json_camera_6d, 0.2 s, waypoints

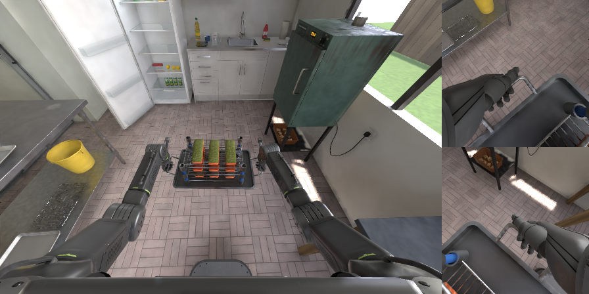R 177 91 821, -62 32 72, 79 26 56, 0, tips 53 81 67, 19 67 86, 4 60 87, -11 57 83, -26 56 73. L -246 90 822, 62 33 71, 79 -26 -56, 0, tips 54 -81 67, 19 -67 86, 4 -59 86, -11 -57 83, -27 -56 74. Base. Head 0 49. Camera 755, 0 -65 -76
{"right": {"position": [0.177, 0.091, 0.821], "rotation": [0.007, -0.910, 0.415, 0.788, 0.260, 0.558], "gripper": 0.000, "thumb": [0.053, 0.081, 0.067], "index": [0.019, 0.067, 0.086], "middle": [0.004, 0.060, 0.087], "ring": [-0.011, 0.057, 0.083], "little": [-0.026, 0.056, 0.073]}, "left": {"position": [-0.246, 0.090, 0.822], "rotation": [0.004, -0.907, 0.420, 0.786, -0.257, -0.563], "gripper": 0.000, "thumb": [0.054, -0.081, 0.067], "index": [0.019, -0.067, 0.086], "middle": [0.004, -0.059, 0.086], "ring": [-0.011, -0.057, 0.083], "little": [-0.027, -0.056, 0.074]}, "base": [0.000, 0.000, 0.000], "head": [-0.001, 0.849]}

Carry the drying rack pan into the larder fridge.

{"right": {"position": [0.178, 0.089, 0.815], "rotation": [0.003, -0.909, 0.417, 0.800, 0.252, 0.544], "gripper": 0.000, "thumb": [0.052, 0.081, 0.066], "index": [0.020, 0.062, 0.084], "middle": [0.004, 0.060, 0.087], "ring": [-0.011, 0.057, 0.083], "little": [-0.026, 0.054, 0.073]}, "left": {"position": [-0.248, 0.089, 0.817], "rotation": [0.008, -0.907, 0.420, 0.797, -0.248, -0.551], "gripper": 0.000, "thumb": [0.053, -0.081, 0.067], "index": [0.020, -0.064, 0.084], "middle": [0.004, -0.059, 0.087], "ring": [-0.011, -0.057, 0.083], "little": [-0.026, -0.054, 0.073]}, "base": [0.037, -0.037, 0.087], "head": [0.000, 0.849]}
